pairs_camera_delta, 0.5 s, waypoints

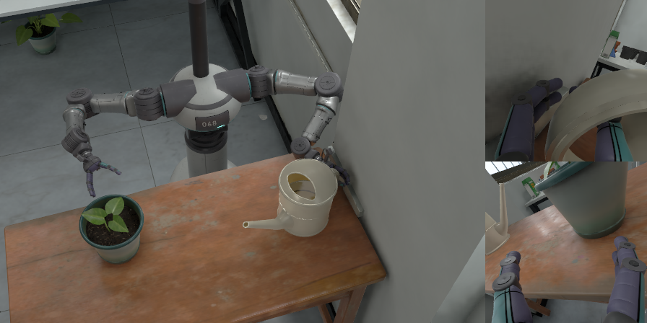R -401 63 1793, 60 73 -33, -77 63 -1, 83, tips 0 -50 96, 8 49 97, -8 49 97. L 299 62 1809, 69 57 -44, -71 42 -56, 6, tips 0 9 96, 8 -9 97, -8 -9 97. Camera 1543, 1 -62 -79

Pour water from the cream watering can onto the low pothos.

R: position x=+0 y=-1 z=-1 rotation rx=+0.0 ry=+0.2 rz=+0.1 | L: position x=+2 y=+1 z=-1 rotation rx=-4.9 ry=-4.2 rz=+3.3 grip=-6 thumb thumb_x=+0 thumb_y=-24 thumb_z=-13 index index_x=+0 index_y=+20 index_z=-9 middle middle_x=+0 middle_y=+20 middle_z=-9
